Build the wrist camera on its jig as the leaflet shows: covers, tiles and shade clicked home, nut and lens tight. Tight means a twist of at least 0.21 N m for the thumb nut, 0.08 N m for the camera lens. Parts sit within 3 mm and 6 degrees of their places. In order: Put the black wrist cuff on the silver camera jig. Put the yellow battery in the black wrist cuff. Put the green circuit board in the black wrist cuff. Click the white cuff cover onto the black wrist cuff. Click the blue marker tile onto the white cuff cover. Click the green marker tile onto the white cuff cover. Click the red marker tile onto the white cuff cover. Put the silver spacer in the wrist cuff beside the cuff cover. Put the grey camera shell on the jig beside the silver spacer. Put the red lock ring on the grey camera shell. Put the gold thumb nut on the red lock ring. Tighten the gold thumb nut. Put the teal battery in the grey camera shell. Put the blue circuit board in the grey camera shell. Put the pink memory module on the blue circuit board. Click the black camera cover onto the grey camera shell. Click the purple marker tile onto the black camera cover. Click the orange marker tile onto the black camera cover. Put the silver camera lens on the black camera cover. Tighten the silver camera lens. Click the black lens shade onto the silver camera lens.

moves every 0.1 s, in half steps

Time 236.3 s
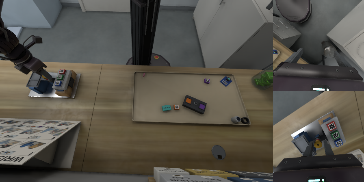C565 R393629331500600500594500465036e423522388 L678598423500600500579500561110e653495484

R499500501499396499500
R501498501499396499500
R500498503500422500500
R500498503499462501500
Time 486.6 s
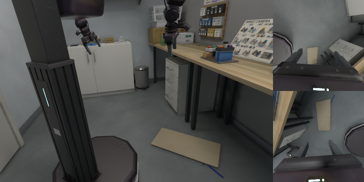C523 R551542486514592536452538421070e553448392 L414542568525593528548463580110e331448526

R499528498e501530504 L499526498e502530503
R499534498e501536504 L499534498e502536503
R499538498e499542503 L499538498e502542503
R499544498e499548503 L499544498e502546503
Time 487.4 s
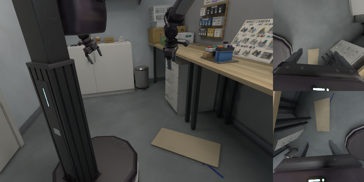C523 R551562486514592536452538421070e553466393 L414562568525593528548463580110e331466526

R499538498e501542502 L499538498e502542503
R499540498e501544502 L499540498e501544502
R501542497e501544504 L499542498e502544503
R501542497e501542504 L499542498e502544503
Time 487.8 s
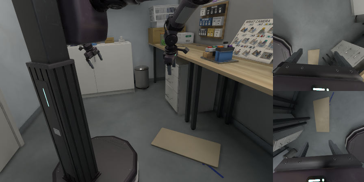C523 R551571486514592536452538421070e553475393 L414571568525593528548463580110e331475526

R499542498e501544504 L501542497e502544503
R499542498e501546504 L499542498e502546503
R499544498e501548504 L499544498e502546503
R499544498e501548504 L499546498e502546503
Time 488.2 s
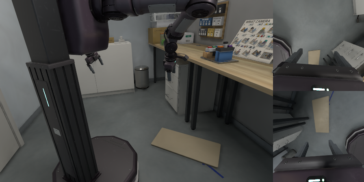C523 R551581486514592536452538421070e553485393 L414581568525593528548463580110e331485526

R499546498e501546504 L499544498e502546503
R499542498e501546502 L499542498e501546502
R500540500e499546503 L499542498e501546502
R499540498e501544504 L499540498e502544503
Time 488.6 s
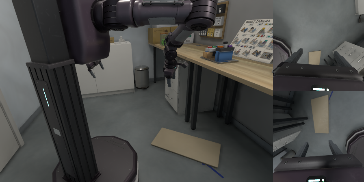C523 R551590486514592536452538421070e553495393 L414591568525593528548463580110e331495526

R499544498e501544504 L500542500e502544503
R499544498e501544504 L500544500e502546503
R500540500e501544504 L499542498e501544502
R500540500e501544504 L499540498e501544502
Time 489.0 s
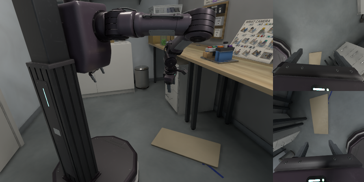C523 R551600486514592536452538421070e553504393 L414600568525593528548463580110e331505526

R499544498e501546504 L499542498e502544503
R499544498e501546502 L499542498e502546503
R499542498e501546502 L502542499e502546503
R499544498e499546503 L499546498e502546503
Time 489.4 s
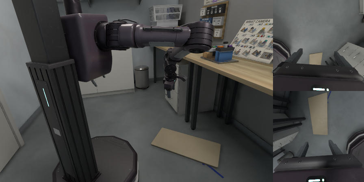C523 R551610486514592536452538421070e553514393 L414610568525593528548463580110e331514526

R499544498e501546504 L499544498e502546503
R500544500e501546504 L499544498e501546502
R500542500e501544504 L500542500e502546503
R499542498e501544502 L500542500e502544503
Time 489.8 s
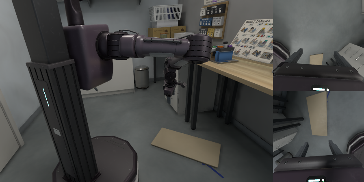C523 R551620486514592536452538421070e553524393 L414620568525593528548463580110e331524526

R499542498e501546502 L499542498e501546502
R501544497e501546502 L499542498e501546502
R500546500e501546504 L499546498e502546503
R500544500e501546504 L500544500e502546503
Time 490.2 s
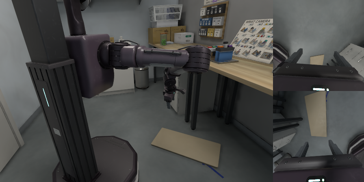C523 R551630486514592536452538421070e553534393 L414630568525593528548463580110e331534526

R499540498e501544502 L499542498e501546502
R499534498e500544500 L499534498e500544500
R499528498e500540500 L499528498e500538500
R499522498e501528502 L500520500e502528499
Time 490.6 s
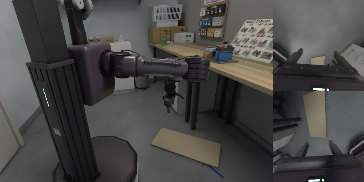C523 R551637486514592536452538421070e553543392 L414637568525593528548463580110e331544526

R500514500e499516503 L500514500e499518503
R500510500e500510507 L499510498
hold
hold
hold
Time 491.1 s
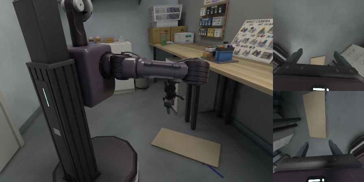C523 R551639486514592536452538421070e553546393 L414639568525593528548463580110e331546526

L499502498
R501504497 L499506498
R501512497e501512502 L500510500e502512503
R499518498e501522502 L500518500e501522502
